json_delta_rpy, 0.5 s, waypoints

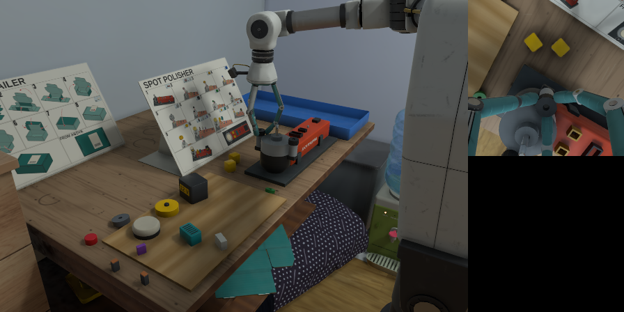R 552 -429 872, 0 0 -100, 4 -100 0, 24, tips 0 -18 199, 16 8 199, -16 11 199. Base. Camera -3 468 1297, 53 -73 -44, -81 -59 0

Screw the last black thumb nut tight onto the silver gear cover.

{"arm": {"position": {"x": 0.1, "y": 0.1, "z": 2.6}, "rotation": {"roll": 0.2, "pitch": 0.0, "yaw": 18.2}, "grip": 0.19, "thumb": {"thumb_x": 0.0, "thumb_y": -4.4, "thumb_z": 0.0}, "index": {"index_x": 4.7, "index_y": 2.3, "index_z": 0.2}, "middle": {"middle_x": -3.4, "middle_y": 1.4, "middle_z": 0.1}}, "base": {"forward": 0.0, "left": 0.2, "turn_left": 0.0}}
